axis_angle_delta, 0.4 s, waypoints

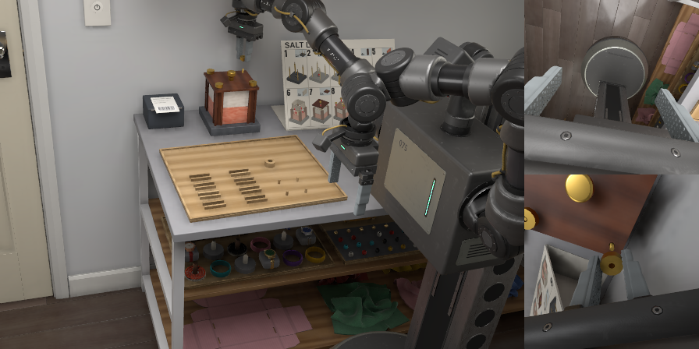R 271 -850 217, 0 0 -100, 54 -84 0, 24. L 370 112 307, 0 0 -100, 0 -100 0, 110. Base. Camera 927 1041 982, -32 -79 -52, -94 33 8

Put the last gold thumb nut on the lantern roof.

right position: 0.0 -0.1 -2.8; rotation: 0.87 -0.33 0.36 0.1; gripper: 1.3
left position: 0.0 0.0 0.0
base: 0.0 0.0 0.0
